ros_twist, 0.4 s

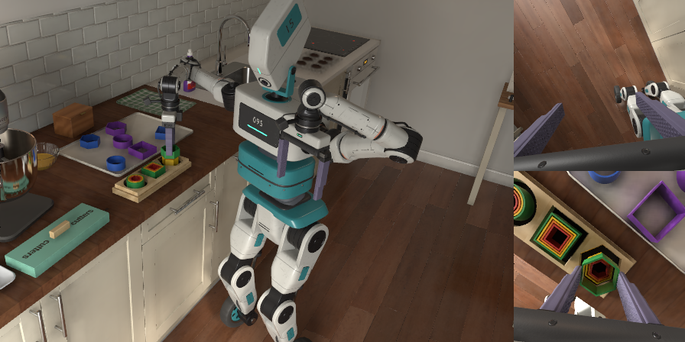R 264 -353 89, 0 0 -100, -64 -76 0, 62. L 320 361 311, 0 0 -100, 0 -100 0, 128. Base. Camera 1234 1130 1017, -61 -62 -50, -74 66 8

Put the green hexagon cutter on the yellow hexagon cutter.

right_twist: {linear: {x: -0.001, y: 0.000, z: -0.025}, angular: {x: 0.00, y: 0.00, z: 0.00}}
right_gripper: {position: 0.053}
left_twist: {linear: {x: 0.000, y: 0.000, z: 0.000}, angular: {x: 0.00, y: 0.00, z: 0.00}}
left_gripper: {position: 0.128}
cmd_vel: {linear: {x: 0.000, y: 0.000}, angular: {z: 0.000}}
